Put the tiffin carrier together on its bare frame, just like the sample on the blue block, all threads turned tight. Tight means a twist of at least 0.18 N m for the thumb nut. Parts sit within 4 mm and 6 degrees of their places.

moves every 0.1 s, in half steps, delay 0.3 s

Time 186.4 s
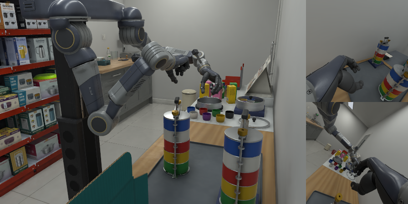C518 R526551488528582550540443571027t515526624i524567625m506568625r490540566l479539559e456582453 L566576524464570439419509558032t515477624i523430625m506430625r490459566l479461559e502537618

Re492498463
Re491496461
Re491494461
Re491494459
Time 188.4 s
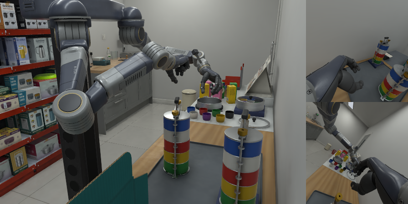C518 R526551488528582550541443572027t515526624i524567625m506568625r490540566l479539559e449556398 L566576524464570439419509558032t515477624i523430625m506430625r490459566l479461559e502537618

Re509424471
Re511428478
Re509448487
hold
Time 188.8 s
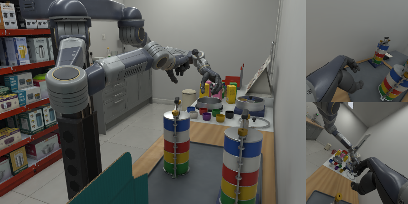C518 R526551488528582550541443571027t515526624i524567625m506568625r490540566l479539559e450538388 L566576524464570439419509558032t515477624i523430625m506430625r490459566l479461559e502537618

hold
hold
hold
R499496502501500498500
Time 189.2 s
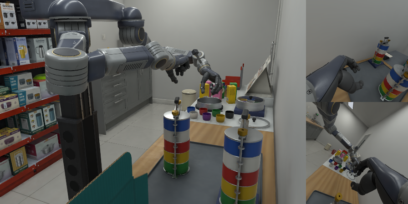C518 R526551488528582550541443571027t515526624i524567625m506568625r490540566l479539559e452526385 L566576524464570439419509558032t515477624i523430625m506430625r490459566l479461559e502537618

R503490503503500497500e504498501
R505484505505500495500e506494500
R508478506506500492500e506498500
R510472508510502491500e509496502
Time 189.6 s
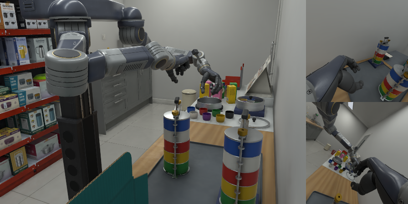C518 R527551488529581551540442571027t515526624i524567625m506568625r490540566l479539559e452527385 L566576524464570439419509558032t515477624i523430625m506430625r490459566l479461559e502537618

R514470506511502489500e511494503
R520466505511504487500e511494501
R526462503511508487500e513494503
R530460502511510487500e515492502
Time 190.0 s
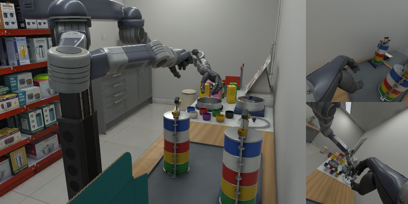C518 R529545490534576555537435567027t515526624i524567625m506568625r490540566l479539559e453525385 L566576524464570439419509558032t515477624i523430625m506430625r490459566l479461559e502537618

R533460499511512487500e518490504
R536460494511514487500e516494504
R541462491509518489500e515494502
R544468486506520490500e518490504
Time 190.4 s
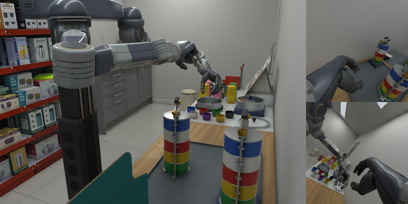C518 R537537491544568559534427559027t515526624i524567625m506568625r490540566l479539559e456523385 L566576524464570439419509558032t515477624i523430625m506430625r490459566l479461559e502537618

R545474482502522493500
R546482479499524496500
R545490475496526499500e521490507
R543500474493526504500e521492507
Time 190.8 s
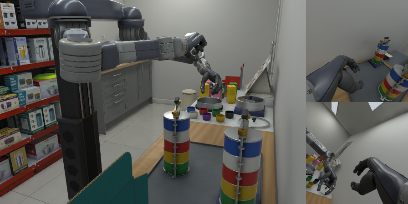C518 R547529488557561555536421550027t515526624i524567625m506568625r490540566l479539559e460520386 L566576524464570439419509558032t515477624i523430625m506430625r490459566l479461559e502537618

R538512473488524508500e521490507
R529518476485520512500e521488509
R521526478481518515500e521484509
R510534485476512519500e524482510
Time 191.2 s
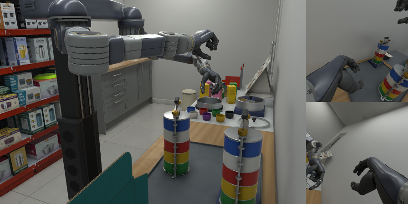C518 R558528482566564540546424546027t515526624i524567625m506568625r490540566l479539559e464517387 L566576524464570439419509558032t515477624i523430625m506430625r490459566l479461559e502537618

R501540489475506523500e521484509
R490542494476502525500e522482511
R479542499474496528500e521480509
R470540504475488530500e521482509
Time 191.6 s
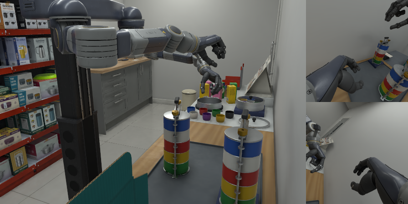C518 R563535478560577522560439551027t515526624i524567625m506568625r490540566l479539559e469514389 L566576524464570439419509558032t515477624i523430625m506430625r490459566l479461559e502537618

R463534508477484529500e517482510 Le504498499
R454532515481480528500e518484512 Le504500499
R449528518482476526500e517486510 Le504502499
R446518521484472525500
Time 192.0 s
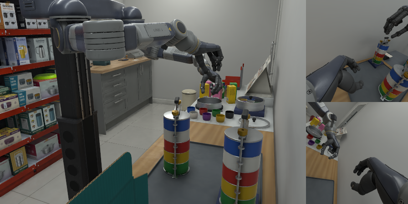C518 R558545477541591508568464564027t515526624i524567625m506568625r490540566l479539559e473510392 L566576524464570439419509558032t515477624i523430625m506430625r490459566l479461559e502537618

R446512521488470524500
R446508521491470521500e513490509
R447506519493470519500e510486508
R449500518496472518500e510492508
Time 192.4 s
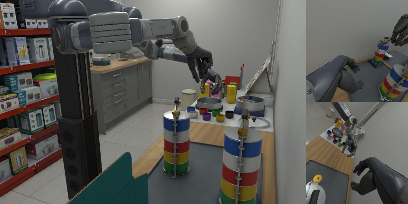C518 R546551481521598501559486580027t515526624i524567625m506568625r490540566l479539559e477506394 L566576524464570439419509558032t515477624i523430625m506430625r490459566l479461559e502537618

R455496516498474515500e510494508
R460496513499478513500e508494506
R466494511501480510500e508494508
R472494510500484506500
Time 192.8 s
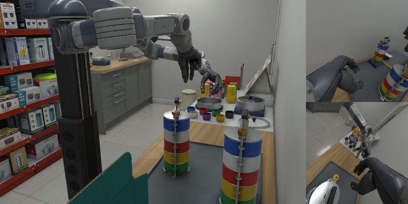C518 R534552485508600500540497591027t515526624i524567625m506568625r490540566l479539559e479504396 L566576524464570439419509558032t515477624i523430625m506430625r490459566l479461559e502537618

R479496506499488504500
R485496504501492504500
hold
hold
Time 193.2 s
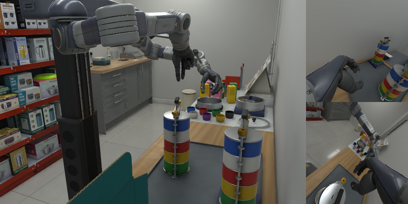C518 R528551488501600499527500596027t515526624i524567625m506568625r490540566l479539559e480502397 L566576524464570439419509558032t515477624i523430625m506430625r490459566l479461559e502537618

R497500497500498500500t500499500i500502500m500501500
R498506499499480498500t500497500i500503500m500502500e507514502
R498512499499460496500
R498516499499444496500e529536521
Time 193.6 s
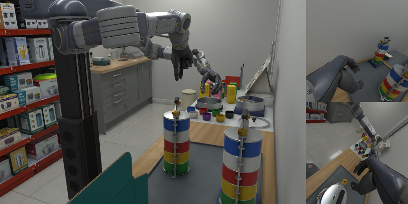C518 R527551488500600500525500597027t515526624i524567625m506568625r490540566l479539559e481503397 L566576524464570439419509558032t515477624i523430625m506430625r490459566l479461559e502537618

R498520501498432494500m500501500e538532531
R498522501496424495500e545524542
R496522499495422495500e546518548
R496522499494422493500e545510552
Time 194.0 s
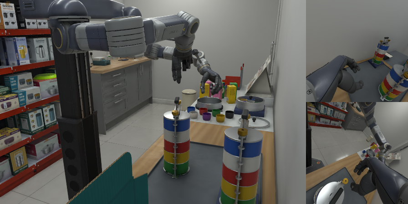C518 R527554488502600500491501600032t515523624i524570625m506570625r490540566l479539559e485509400 L566576524464570439419509558032t515477624i523430625m506430625r490459566l479461559e502537618

R496522501494420493500e544502556
R496524499492422494500e543498561
R496524499492424494500e540498562
R496520499493426496500e532496556
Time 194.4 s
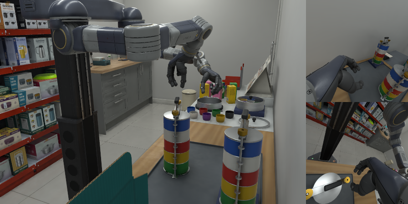C518 R527559488507600499436505577033t515523624i524570625m506570625r490540566l479539559e494513410 L566576524464570439419509558032t515477624i523430625m506430625r490459566l479461559e502537618

R496520499493434496500e526498551
R496522499495454497500e515504533
R495520497498472499500e510500520
R495514497499486498500e505504511
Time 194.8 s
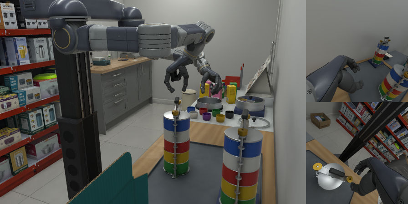C518 R527564488511599499405511529033t515523624i524570625m506570625r490540566l479539559e502512423 L566577524463570439419509558032t515477624i523430625m506430625r490459566l479461559e502537618

R498502499e501500502
Re501500502
hold
hold
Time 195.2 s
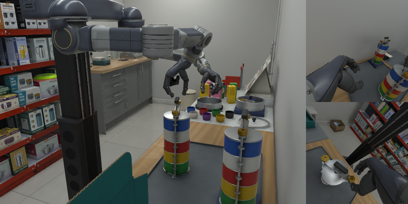C518 R527568488513599499401513510033t515523624i524570625m506570625r490540566l479539559e504513428 L566576524464570439419509558032t515477624i523430625m506430625r490459566l479461559e502537618

hold
R498512501500502500500t500502500i500499500m500499500
R501524502499504502500t500506499i500497499m500497499r500500499l500500499
R501524502499504502500t500501500i500499500m500499500r500500501l500499500
R498522501t500505499i500497499m500497499r500500499l500500499
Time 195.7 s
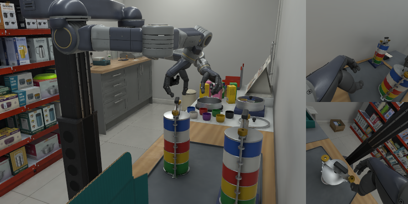C518 R527568488513599499401513510033t515523624i524570625m506570625r490540566l479539559e504513428 L566576524464570439419509558032t515477624i523430625m506430625r490459566l479461559e502537618

R496522499t500498501i500501501m500501501r500500501l500500501
R496518499t500501501i500498501m500497501
R498510499t500502501i500497501m500496501
Rt500504500i500494500m500494500
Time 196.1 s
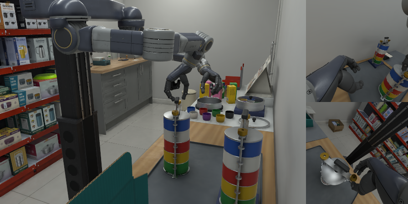C518 R527573489511599498401511512028t515526624i524568625m506569625r490540566l479539559e505516429 L566576524464570439419509558032t515477624i523430625m506430625r490459566l479461559e502537618

Ri500497499m500498499
Rt500509498i499495499m500496498r500500498l501500498
Rt501514496i499494498m500493497r500500497
Rt501514496l501500497
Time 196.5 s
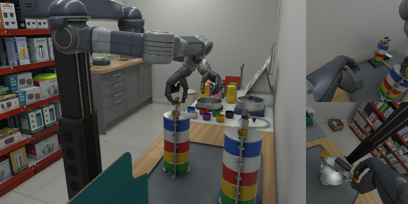C518 R527576489511599498401512512022t515528625i524565626m506565626r490540566l478539560e505518429 L566576524464570439419509558032t515477624i523430625m506430625r490459566l479461559e502537618

R496498499t501511497r500500497l501500497
R496498499500508500500t500510497m500494498r500500497
R496498499500546500500t500509498l500500498e489502474
R496498499500586500500r500500497l500500498
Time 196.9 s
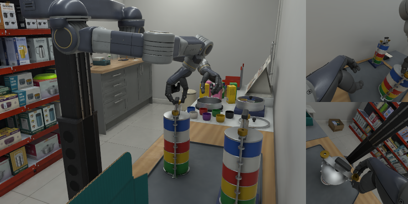C518 R527576489511599498401512512018t516531624i524563625m506564625r490540564l479539558e505518429 L566576524464570439419509558032t515477624i523430625m506430625r490459566l479461559e502537618

R498498499502602499500i499496499m500495499l500500498e463510433
R498500501502606499500r500500497l500501498
R498500501500606500500t502509497l500501498e453504434
R498498501500606500500t502508498r499501498l500501498
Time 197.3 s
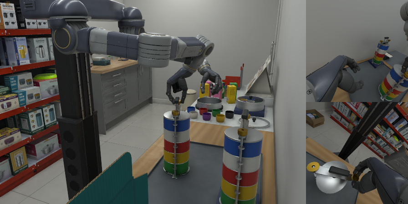C518 R527576489510599493416512553019t514530624i524563625m506564625r491540560l479539555e502519423 L566576524464570439419509558032t515477624i523430625m506430625r490459566l479461559e502537618

R498500499500604500500t502507498i499497499m499496498e454482444
R498500499500602500500l500501499
R498498499500594500500t502507498r500502499
R498498499502584499500t502509498m500495498e487458483
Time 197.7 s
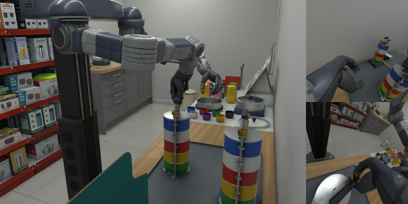C518 R527576489502599488481512598019t515530624i524563625m507564626r490540558l479540552e492519408 L566576524464570439419509558032t515477624i523430625m506430625r490459566l479461559e502537618

R498500499502580499500t502510497i499495499e494470491
R496500499500580500500t502511497m500494498r500501499e498518501 Le503500497
R498500499500582500500e505558509
R498500499500588500500
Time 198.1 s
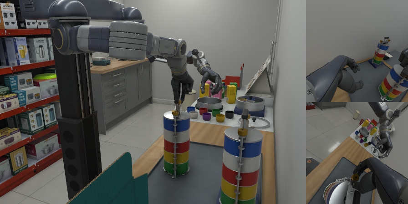C518 R527576489495599490548511587019t515530624i524564625m506564625r490542557l478541551e486511401 L566576524464570439419509558032t515477624i523430625m506430625r490459566l479461559e502537618

R498500499500594500500t502510497
R498500499499598502500
R498500499499604502500
R498500499498586501500t501505499i500497499m500497499e545514560
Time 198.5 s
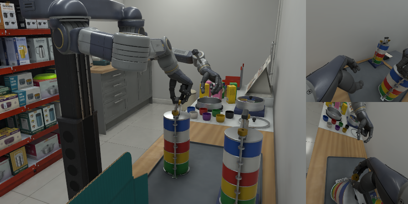C518 R527576489490599496591511540018t515531624i523563625m506564625r490543556l478541551e487518402 L566576524464570439419509558032t515477624i523430625m506430625r490459566l479461559e502537618

R496498499498544501500t500501500i500499500m500499500
R496498499498514501500t500499500i500502500m500502500
Rt501498500i500503500m500503500
Rt501497500i500505500m500504500
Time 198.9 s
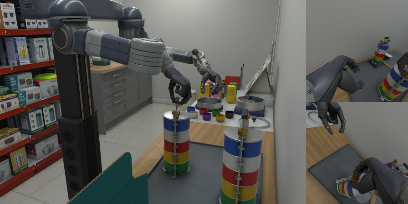C518 R527576489489599503597511477019t514530624i524563625m506564625r490543556l478541551e496522414 L566576524464570439419509558032t515477624i523430625m506430625r490459566l479461559e502537618

Rt501497500m500503500
Ri500503500r500499502l500499502
Rt500498500m500501500
Rr500498506l500498505
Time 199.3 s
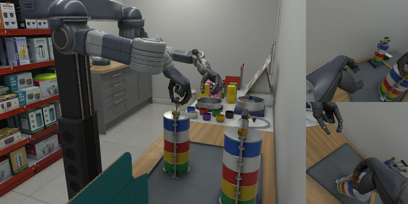C518 R527576489489599503596511474025t515527624i524567625m506568626r490543556l478541551e497522416 L566576524464570439419509558032t515477624i523430625m506430625r490459566l479461559e502537618

Rr500499504
hold
Rr500500502l501500502
Rr500500502
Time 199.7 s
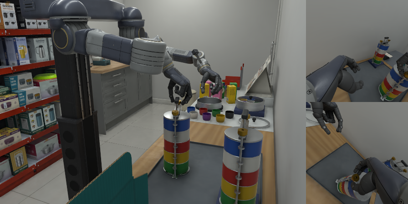C518 R527576489489599503596511474029t515525624i524569625m506569626r490541560l478540555e497522416 L566576524464570439419509558032t515477624i523430625m506430625r490459566l479461559e502537618

R498498499500480500500l501500502
R497494497500442500500r500500502l500500502
R496488495502416499500r500500502e452482438
R497484497502408499500e453474442
R498486501502406499500r500499501e458482453
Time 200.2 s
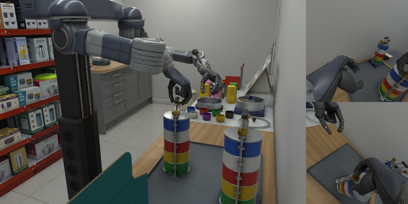C518 R527576489489599502597512480029t515525624i524569625m506569626r490541563l479539558e497522415 L566576524464570439419509558032t515477624i523430625m506430625r490459566l479461559e502537618

R497490505502408499500r500499501e469492469
R500494506502410499500e483488484
R499498504502412499500
R498498501502412499500
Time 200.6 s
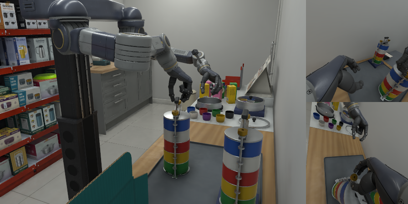C518 R527574488489599495588512546029t515525624i524569625m506569626r490541565l478539559e487518403 L566576524464570439419509558032t515477624i523430625m506430625r490459566l479461559e502537618

R496498499499410498500e512522513
R496500499499406498500
R496500499500404500500e536518540
R496500499500404500500
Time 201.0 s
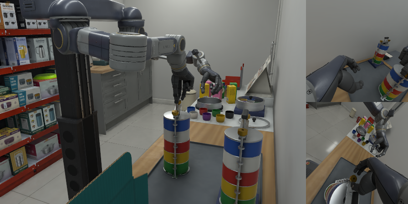C518 R528573489495599490540512591029t515525624i524569625m506569626r490540566l478539559e485519401 L566576524464570439419509558032t515477624i523430625m506430625r490459566l479461559e502537618

R495500497500404500500e543502552
R494502493500406500500
R496508493502406499500e540486555
R495514495502406499500e539480558
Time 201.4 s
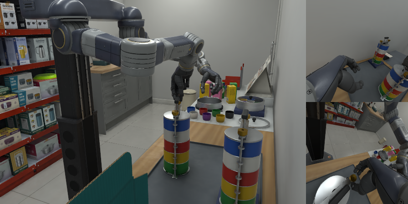C518 R528573489503599489469512594029t515525624i524569625m506569626r490540566l478539559e492522409 L566576524464570439419509558032t515477624i523430625m506430625r490459566l479461559e502537618

R495512497499406498500e535482561
R498508499499414498500t500504500i500495500m501495500e531490560
R498504499500450500500e515494533
R498502499500484500500t500504500i500495500m500494500
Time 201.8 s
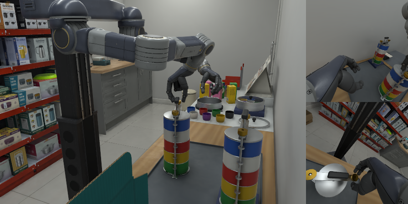C518 R527575488509599495414511550029t515525624i524569625m506569626r490540566l478539559e501520421 L566576524464570439419509558032t515477624i523430625m506430625r490459566l479461559e502537618

R497500497t500501500i500499500m500499500
Rt500505499i499497499m500497498
Rt501512497i499494498m500494497r500500497l500500498
Rt502516495i499492497m499491496l501500497
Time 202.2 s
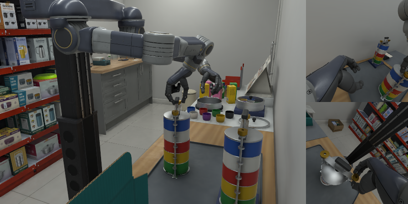C518 R527576489511599499401511512022t515528624i524565626m507565626r490540566l478539559e505518429 L566576524464570439419509558032t515477624i523430625m506430625r490459566l479461559e502537618

Ri499493498r500500497
R498498499500510500500t501509498i499495499m500493498r500500497l501501497
R498498499500550500500r500500497
R498498499499590498500l500501498e473514445
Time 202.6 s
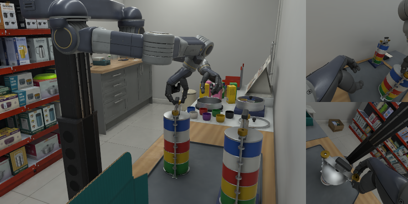C518 R527576488511599499401511512018t515531624i523563625m506564625r490540564l479539558e505518429 L566576524464570439419509558032t515477624i523430625m506430625r490459566l479461559e502537618

R498500499499604498500r500500497l500500498
R498500499500606500500e454510430
R498500499500608500500t501510497r500501497l500501498
R498500499500608500500e450498437
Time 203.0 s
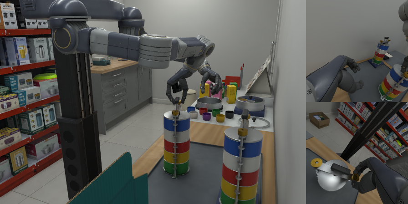C518 R527576488510599494412511546018t515531624i523563625m507564625r490540561l479540555e501520422 L566576524464570439419509558032t515477624i523430625m506430625r490459566l479461559e502537618

R498500499502604499500
R499500498501600498500t502508498i500496499r499501499l500501499e461478457
R497500497499594498500
R497500497500586500500m499494498r499501499
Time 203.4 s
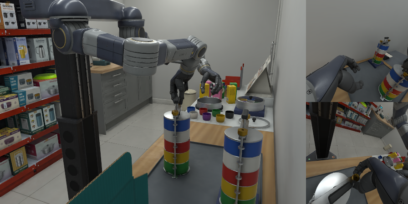C518 R527576488502599488474512596018t514531624i523563625m507564625r491541558l479541552e491521408 L566576524464570439419509558032t515477624i523430625m506430625r490459566l479461559e502537618

R498500499500584500500t501508498r500502499e489502489
R497500497500584500500e499522502
R497500497500586500500
R497500497498590499500
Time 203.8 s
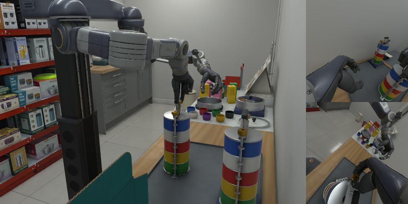C518 R527576488494599490543511589018t515530624i524563625m507564625r490541557l478542551e485516401 L566576524464570439419509558032t515477624i523430625m506430625r490459566l479461559e502537618

R495500497498594501500
R498502499500600500500
R498502499500604500500t501507498i499497499m500495498e551522567
R497500497499574498500t500503499i500499499m500498499
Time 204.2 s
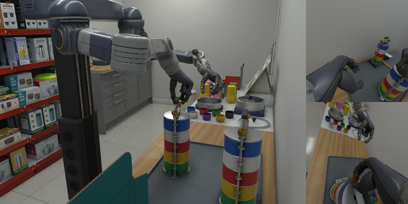C518 R527576488490599495589511544018t515530624i524563625m506564625r490543556l478542551e487519403 L566576524464570439419509558032t515477624i523430625m506430625r490459566l479461559e502537618

R495500497499530498500t500499500i500501500m500501500
Rt500499500i500502500m500502500
Rt500497500i500503500m500503500
Rt500496500i500504500m500504500
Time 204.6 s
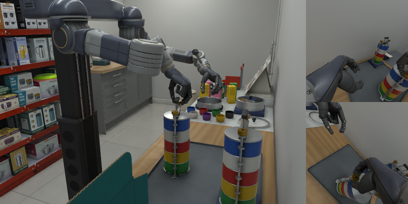C518 R528576489490599503597511477019t515530624i524563625m506564625r490543556l478542551e496523415 L566576524463570439419509558032t515477624i523430625m506430625r490459566l479461559e502537618

hold
hold
Ri500501500r500499502l500499502
Rr500497504l500498503
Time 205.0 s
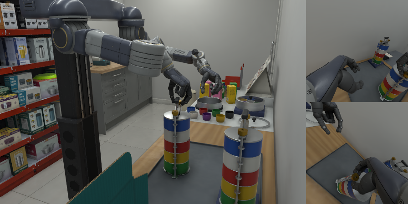C518 R527576488490599503596511475025t515527624i524566625m506568625r490543556l478542551e497524415 L566576524464570439419509558032t515477624i523430625m506430625r490459566l479461559e502537618

R498498499500502500500t500499500r500498506l501498506
Ri499501500r500499503l500499504
R496498499500500500500r500500502l500500503
R496498499500498500500r500500502l500500502
